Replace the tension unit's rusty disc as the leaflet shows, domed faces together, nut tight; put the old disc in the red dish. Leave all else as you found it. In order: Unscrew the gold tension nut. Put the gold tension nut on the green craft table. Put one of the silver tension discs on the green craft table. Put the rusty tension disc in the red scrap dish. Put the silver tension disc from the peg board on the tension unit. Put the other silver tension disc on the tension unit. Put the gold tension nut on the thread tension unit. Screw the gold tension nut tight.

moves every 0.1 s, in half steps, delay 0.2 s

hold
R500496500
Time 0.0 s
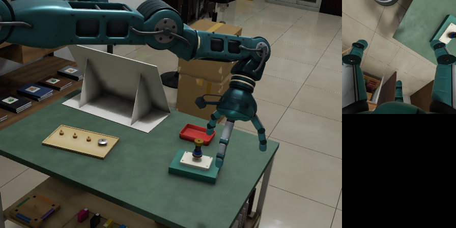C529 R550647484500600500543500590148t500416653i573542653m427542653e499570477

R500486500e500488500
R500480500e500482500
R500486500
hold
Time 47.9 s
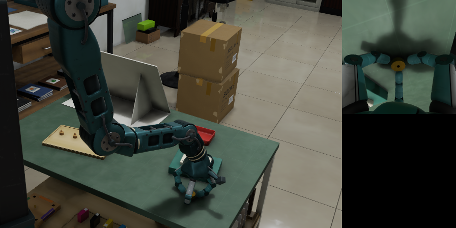C529 R532717519488599497405488472043t500469636i526515636m474515636e469641479

R503430532502500494500
R507420546502500490500
R509416554502500490500
R511420564504500490500
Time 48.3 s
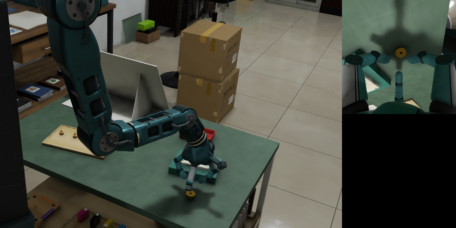C529 R533703524493600498404493472044t500470636i526515637m474515637e468641480

R511430572504500490500
R512448582
R516472594500500498500
R516504590
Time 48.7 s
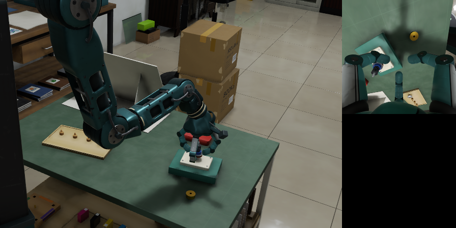C529 R535688540500600500404500472044t500470636i526515637m474515637e473639488

R513530574
R507548546
R502558518
R500556502
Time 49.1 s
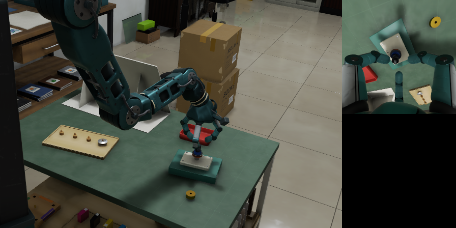C529 R538693556500600499404499472044t500470636i526515637m474515637e480633500

R498542498
R500526498
hold
hold
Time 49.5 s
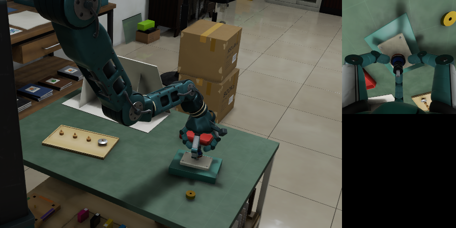C529 R538702556500600500404500472044t500470636i526515637m474515637e480632501

hold
hold
Rt500506500i495497500m505497500
Rt500511500i491495500m509495500
Rt500502499i497498498m503498498
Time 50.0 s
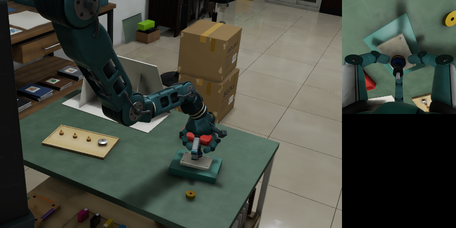C529 R538702556500600500404500472044t500470636i526515637m474515637e480632501

Rt500499500i499499500m501499500
Rt500497500i497498500m503498500
R498500500t500501499i497498499m503498499
Rt500502500i499499500m501499500
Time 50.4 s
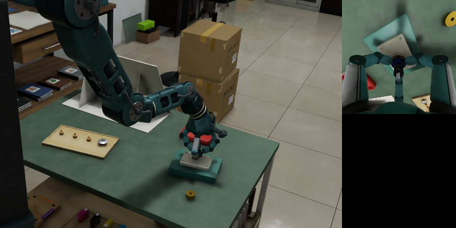C529 R538702556500600500404500472033t500474636i521512636m479512636e480632501

Rt500505500i498499500m502499500
Rt500502500i498499499m502499499
Rt500503498i495497497m505497497
R500500500
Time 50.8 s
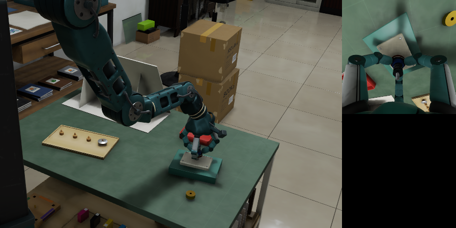C529 R538702556500600500404500472028t500476637i519511637m481511636e480633501

R500496500t500503498i494497497m506497497
R500484500t500502499i496498498m505498498
R500466500
R500450500
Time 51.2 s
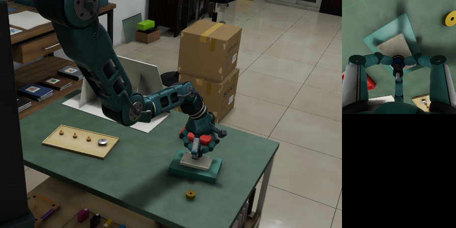C529 R538702556500600500404500472028t500476636i518511636m481511636e480633501

R500440500
R492442494
R480450484
R463468467
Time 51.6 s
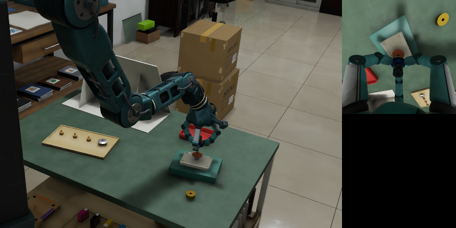C529 R538691556500600500404500472028t500476636i518511636m481511637e479634499

R445492453t500503499i495498498m505498497
R437514445i495498498m506497497
R437530447i494498497m506497496
R443546453i494498497m506497496
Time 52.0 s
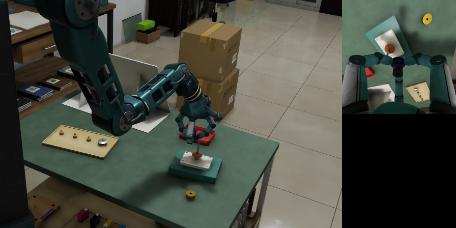C529 R527687547500600500404500472028t500476637i518511637m481511637e470639490

R453562461i494498497m506498496
R461570465i494498497m506498497
R463574469i494498497m506498497
R465574471i494498497m506498497
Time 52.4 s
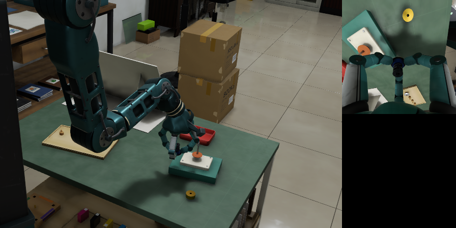C529 R517697539500600500404500472028t500476637i518511637m481511637e461642479

R467572471i494498497m506498496
R472558475i494498497m506498496
R484540486t500503498i494498497m506498497
R494528494i494498497m506498497
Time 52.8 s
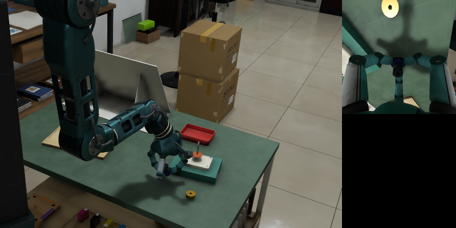C529 R509714532500600500404500472028t500476637i518511637m481511636e457643473

R498522500i494498497m506498497
R500516502i494498497m507498497
Ri494498497m507498496
Ri494499497m506498496
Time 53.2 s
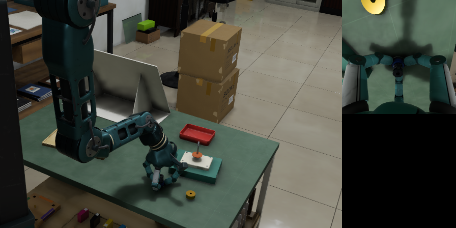C529 R508719531500600500404500472028t500476636i518511637m481511636e457643473

Ri494499497m506498497
Ri494499497m506498497
Rt500501500i497499499m503499499
Rt500500501i499500500m501500500
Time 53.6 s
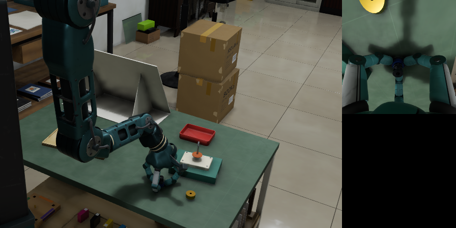C529 R508719531500600500404500472028t500476636i518510637m482511636e457643473

Rt500499500i501501500m499501500
Rt500498500i502501500m498501500
Rt500497500i503502500m497501500
Rt500495500i506503500m495503500
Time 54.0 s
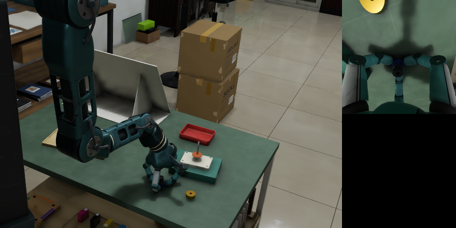C529 R508719531500600500404500472029t500475637i518511637m481511637e457643473

Rt500495500i507504500m494504500
Rt500497500
hold
hold
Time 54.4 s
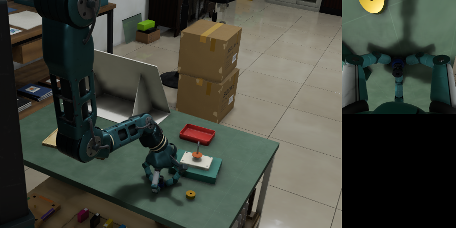C529 R508719531500600500404500472041t500470637i525514637m476514637e457643473

R500488500
R500466500
R502450502
R508442506
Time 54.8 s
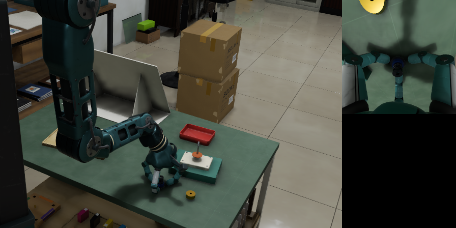C529 R508716531500600500404500472045t500469637i527515637m474515637e457643472

R520434516
R535428531
R547426539
R551426543
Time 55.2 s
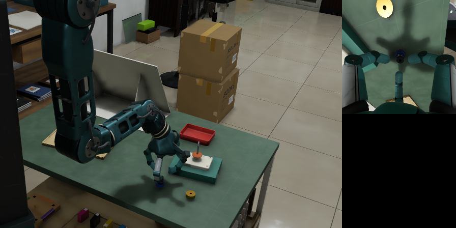C529 R511704534500600500404500472045t500469637i527515637m474515637e459643475

R557436547
R563456553
R569478557
R573494561
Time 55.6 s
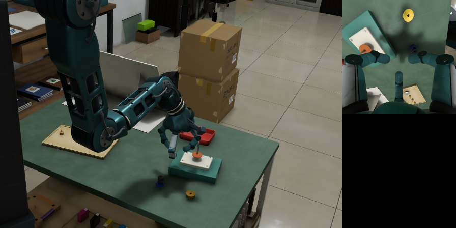C529 R523689543500600500404500472045t500469637i527515637m474515637e469640488

R561518553
R539544535
R518558514
R506560502
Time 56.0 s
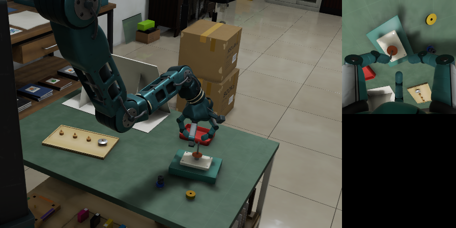C529 R537692556499600499404499472045t500469637i527515637m474515637e479633500

R500552500
R498540500502498498500
R498524500
R498512498
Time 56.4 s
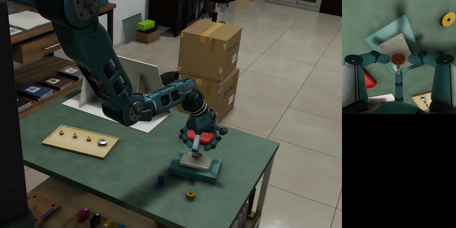C529 R538702556500600500404499472045t500469637i527515637m474515637e481632501

hold
hold
hold
Rt500504500i495497500m505497500
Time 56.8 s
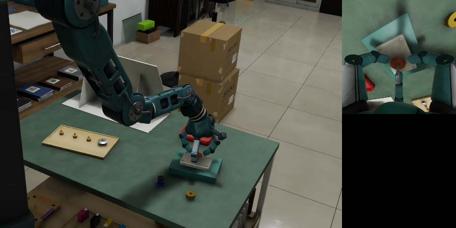C529 R538704556500600500404500471045t500469637i527515637m474515637e480632501

Rt500509500i490494500m509495500
Rt500506500i494496500m505497500
Rt500504500i495497500m505497500
R500500500t500499499i499499499m502499499
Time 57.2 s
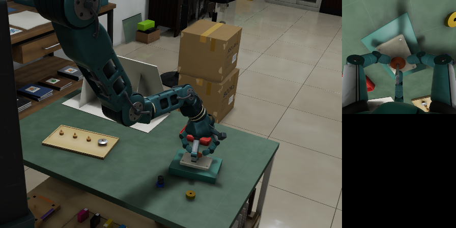C529 R538704556500600500404500471032t500475637i521512637m479512637e480633501

Rt500501498i496498497m504498497
R500500500
R500496502t500503499i496497498m504498498
R502482502
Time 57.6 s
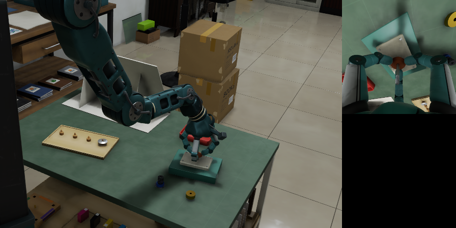C529 R538704556500600500404500471028t500475636i518511636m482511636e480632501

R500464500
R500448500
R500442500
R502438504
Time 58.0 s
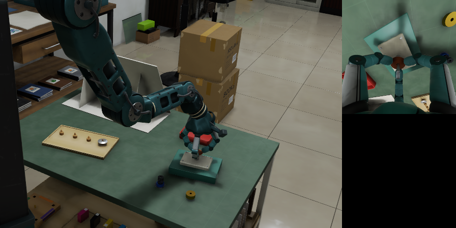C529 R538697556500600500404500471027t500476636i518510636m482510636e480633500

R502434510500498500500
R505436532502492496500
R509446564506482492500
R512454588510474490500
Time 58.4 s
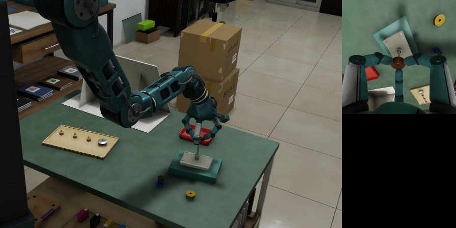C529 R538685558501600501405501470027t500476636i518510636m482510636e480632501

R512458596512472488500
R512458596512472486500
R514458594512474486500
R514456596512474488500
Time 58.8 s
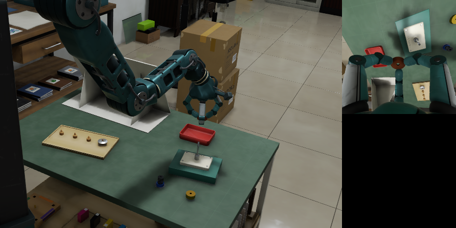C529 R541674579509599510414513451027t500476636i518510636m482510636e483626511

R514456596512472488500
R512456596512472486500i497497498m503497498
R512458594512472486500i497497498m503497498
R512462582510476490500i497497498m503497498
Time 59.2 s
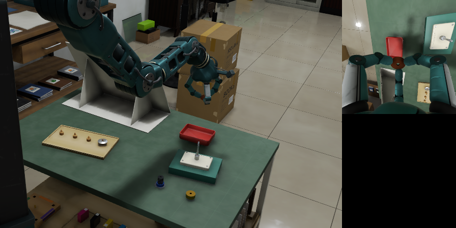C529 R544666598515597519425523438027t500476636i518510636m482510636e488616522

R511470564510482492500i497497498m503497499
R505482540508488494500i497497498m503497498
R502492516i497497498m503497498
Ri497497498m503497498
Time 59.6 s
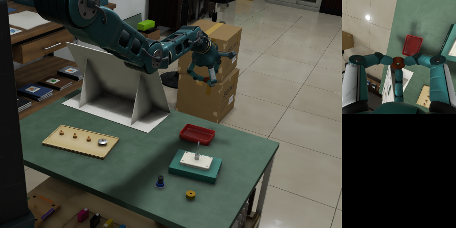C529 R547659614518594528438533429027t500476636i518510636m482510636e491605529

Ri497497498m503497498
Ri497497498m503497498
R500504500i497496498m502497498
R500512500i497496498m502497498e500510500
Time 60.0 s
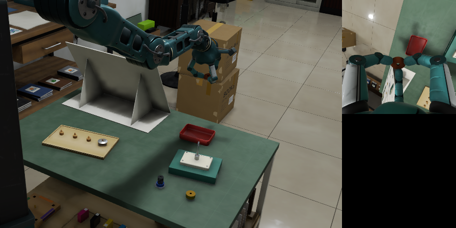C529 R547658615518594529439534429027t500476636i518510636m482510636e491605530

R500522500i498496498m502497498e500524500
R500532498i498496498m502497498e500536500
R500540500i498496498m502497498e500538500
R500550500i498496498m502497498e500538502
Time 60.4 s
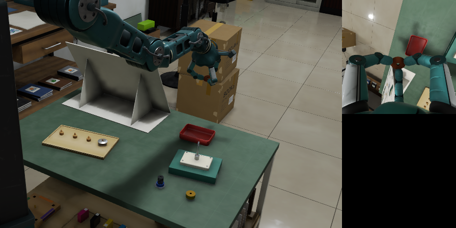C529 R547662615518594529439534429027t500476636i518510636m482510636e491609530

R500550500i498496498m502496498e500538502
R500544500i498496498m502496498e500538500
R500536500i498496498m502496498e500538500
R500534500i498496498m502496498e500538500
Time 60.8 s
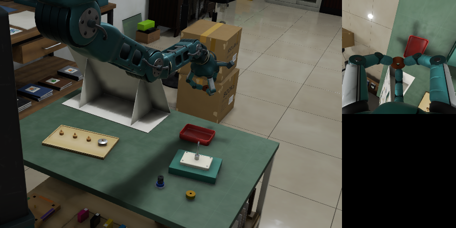C529 R547672615518594529439534429027t500476636i518510636m482510636e491617530

R500536500i498496498m502496498e500538500
R500538500i498496498m502496498e500540500
R500540500i498496498m502496498e500540500
R500538500i498496498m502496498e500540500
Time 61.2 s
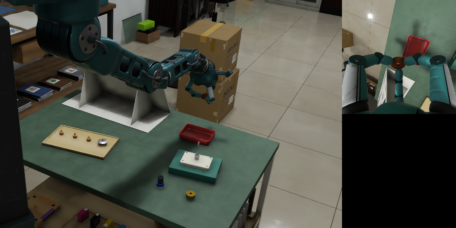C529 R547680615518594529439534429027t500476636i518510636m482510636e491626530

R500538500i498496498m502496498e500540500
R500538500i498496498m502496498e500540500
R500540500i498496498m502496498e500540500
R500540500i498496498m502496498e500540500
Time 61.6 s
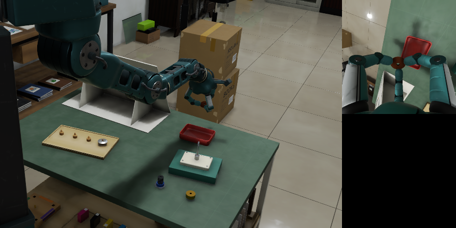C529 R547689615518594529439534429027t500476636i518510636m482510636e491634530

R500540500i498496498m502496498e500540500
R500540500i498496498m502496498e500540500
R500540498i498496498m502496498e500540500
R500536500i498496498m502496498e500538500
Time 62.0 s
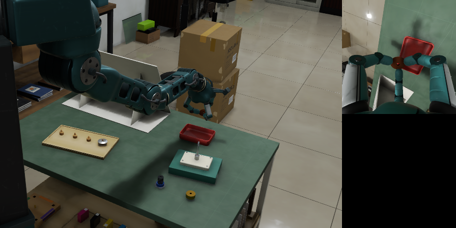C529 R547698615518594529439534429027t500476636i518510636m482510636e491643530

R500534500i498496498m502496498e500540500
R500528500i498496498m502496498e500542500
R500518500i498496498m502496498e500532498
Ri498496498m502496498
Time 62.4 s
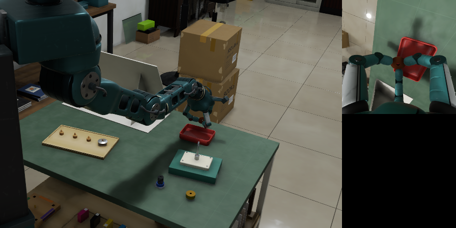C529 R547706615518594529439534429027t500476636i518510636m482510636e491652530

Ri498496498m502496498
Ri498496498m502496498
R500502498i498496498m502496498
Ri498496498m502496498
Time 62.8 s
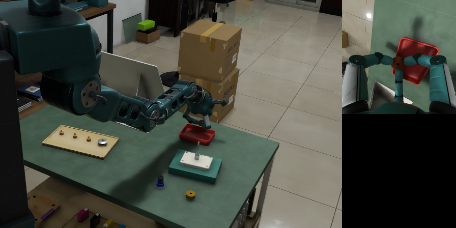C529 R547707615518594529439534429027t500476636i518510636m482510636e491653530

R500506498i498496498m502496498
R496520494i498496498m502496498
R494534488i498496498m502496498
R496538492i498496498m502496498
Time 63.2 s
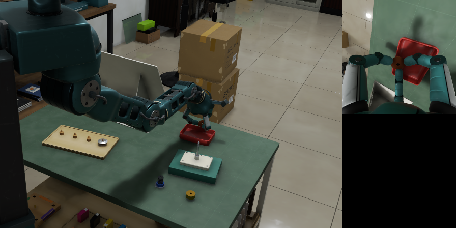C529 R546710614518594529439534429027t500476636i518510636m482510636e491654529

R500530498i498496498m502496498
R500516500i498496498m502496498
Ri498496498m502496498
Ri498496498m502496498
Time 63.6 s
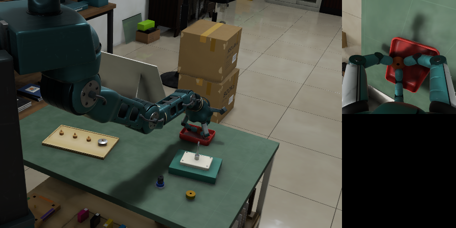C529 R546715614518594529439534429027t500476636i518510636m482510636e491655529

Ri498496498m502496498
Rt500502499i499497499m501497499
Rt500501500i500499500m500499500
Rt500499500i501500500m499500500
Rt500498500i501501500m499501500
Rt500497500i502501500m498501500
Rt500497500i503502500m497502500
